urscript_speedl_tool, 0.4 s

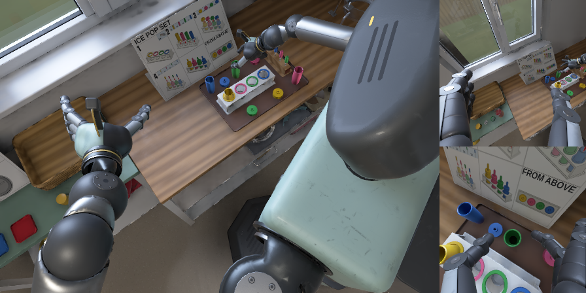R 16 990 800, -58 78 25, 37 -3 93, 62, tips 0 -41 145, 23 101 131, 0 39 147, -23 103 129. L -255 495 281, -27 45 85, 95 28 15, 126, tips 0 76 145, 23 -74 147, 0 -74 147, -23 -74 147. Base. Camera 1902, -5 93 37, 100 6 0

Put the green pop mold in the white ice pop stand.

speedl(in_tool([-0.031, -0.007, 0.037, 0.00, 0.00, 0.00]), a=5) # right
rq_move(148) # right
set_thumb([0.000, 0.013, 0.000]) # right
set_index([0.000, 0.000, 0.000]) # right
set_middle([0.000, -0.013, 0.000]) # right
set_ring([0.000, 0.000, 0.000]) # right
speedl(in_tool([0.000, 0.000, 0.000, 0.00, 0.00, 0.00]), a=5) # left
rq_move(0) # left
set_thumb([0.000, 0.000, 0.000]) # left
set_index([0.000, 0.000, 0.000]) # left
set_middle([0.000, 0.000, 0.000]) # left
set_ring([0.000, 0.000, 0.000]) # left
set_base([0.000, 0.000, 0.000])
